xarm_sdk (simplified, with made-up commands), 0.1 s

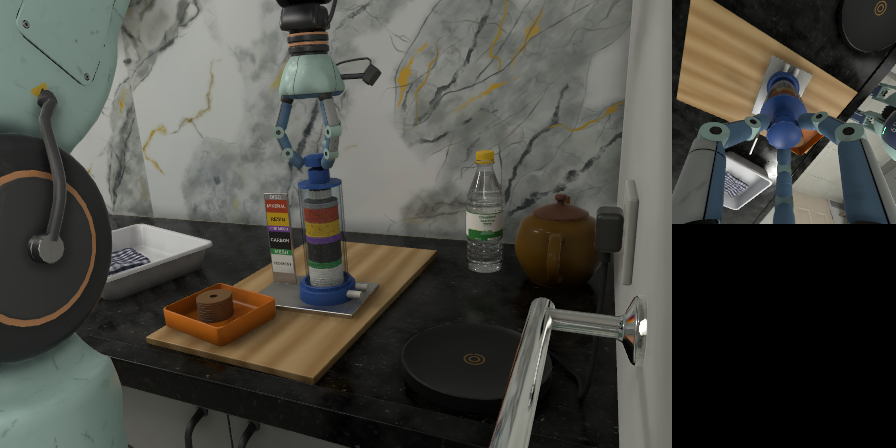R 524 -101 246, -1 0 -100, -93 36 1, 39, tips 0 -27 147, 24 14 147, -24 14 146. Base. Camera -265 -252 369, 95 16 -28, 14 -99 -7
arm.set_servo_cartesian([523.9, -100.9, 246.0, 179.4, -0.2, -111.3])
arm.set_gripper_position(234)
arm.move_thumb(0.0, -27.2, 146.5)
arm.move_index(23.7, 13.6, 147.0)
arm.move_middle(-24.2, 14.2, 146.4)
base.move(0.0, 0.0, 0.0)

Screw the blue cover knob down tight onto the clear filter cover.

arm.set_servo_cartesian([523.9, -100.7, 246.1, 179.4, -0.2, -111.3])
arm.set_gripper_position(127)
arm.move_thumb(0.0, -25.3, 146.6)
arm.move_index(20.9, 12.1, 146.1)
arm.move_middle(-22.7, 12.9, 146.6)
